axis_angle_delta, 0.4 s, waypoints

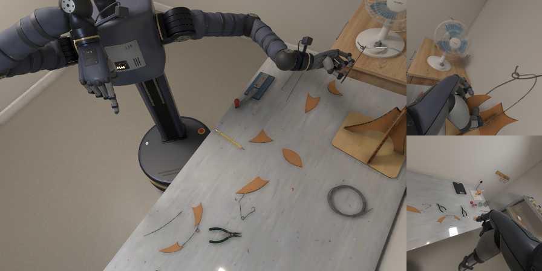R 441 23 1295, 0 0 -100, 100 0 0, 72, tips 15 -12 123, 15 105 124, 6 43 74, -10 40 66, -21 39 60. L 371 764 1088, 74 62 -27, 64 -77 0, 17, tips 16 -24 108, 17 -67 108, 6 -45 63, -10 -42 56, -22 -41 51. Camera 980 249 1820, -55 -3 -84, 17 98 -14

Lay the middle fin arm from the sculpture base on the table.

right position: 0.0 0.0 0.0; gripper: 7.2; thumb: 0.0 0.0 0.0; index: 0.0 0.0 0.0; middle: 0.0 0.0 0.0; ring: 0.0 0.0 0.0; little: 0.0 0.0 0.0
left position: -0.3 -0.1 -0.1; rotation: -0.21 0.28 0.94 3.2; gripper: 0.2; thumb: 0.2 -1.4 -0.6; index: 0.2 1.4 -0.6; middle: 0.0 0.0 0.0; ring: 0.0 0.0 0.0; little: 0.1 0.1 0.1
